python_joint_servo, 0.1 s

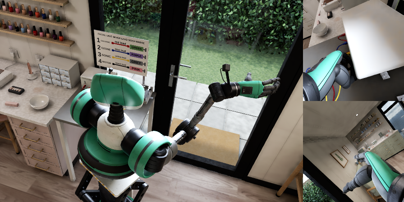R joints 73 -6 16 118 -33 -82 59, 484 -396 706, 100 0 -5, 1 -98 22, 96, tips 15 -12 123, 21 106 124, 4 106 125, -13 107 122, -28 104 102. L joints 26 35 14 62 -1 -84 102, 455 643 34, 35 -2 -94, 51 -83 21, 0, tips 14 -37 105, 18 -57 107, 7 -46 62, -10 -43 56, -22 -42 51. Torso joints 332. Base. Camera -505 -614 1294, 59 48 -65, 67 -74 6
right.servo_j([1.280, -0.109, 0.287, 2.068, -0.571, -1.423, 1.028])
right.gripper.move(0.096)
right.move_thumb(0.015, -0.012, 0.123)
right.move_index(0.021, 0.106, 0.124)
right.move_middle(0.004, 0.106, 0.125)
right.move_ring(-0.013, 0.107, 0.122)
right.move_little(-0.028, 0.104, 0.102)
left.servo_j([0.446, 0.615, 0.240, 1.084, -0.026, -1.466, 1.788])
left.gripper.move(0.000)
left.move_thumb(0.014, -0.037, 0.105)
left.move_index(0.018, -0.057, 0.107)
left.move_middle(0.007, -0.046, 0.062)
left.move_ring(-0.010, -0.043, 0.056)
left.move_little(-0.022, -0.042, 0.051)
torso.move(0.332)
base.move(0.000, 0.000, 0.000)

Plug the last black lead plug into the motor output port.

right.servo_j([1.278, -0.110, 0.285, 2.064, -0.574, -1.419, 1.031])
left.servo_j([0.411, 0.623, 0.238, 1.115, -0.014, -1.424, 1.749])
left.move_thumb(0.018, -0.048, 0.098)
left.move_index(0.021, -0.045, 0.100)
left.move_middle(0.007, -0.046, 0.063)
left.move_ring(-0.011, -0.044, 0.056)
left.move_little(-0.021, -0.042, 0.051)
